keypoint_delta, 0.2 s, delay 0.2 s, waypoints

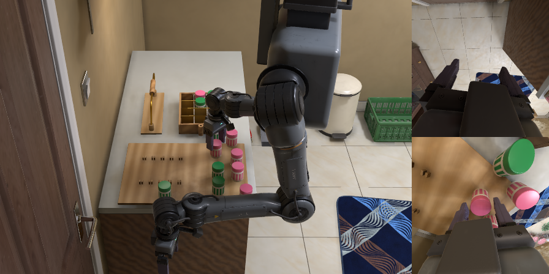R 47 1329 1652, 0 100 0, 69 0 72, 59. L -103 1281 1028, 0 100 0, 21 0 98, 94. Base. Camera 2253, 0 62 79, 100 -1 0

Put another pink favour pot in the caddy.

R500503500512501512488501488 L500499500 B500500501
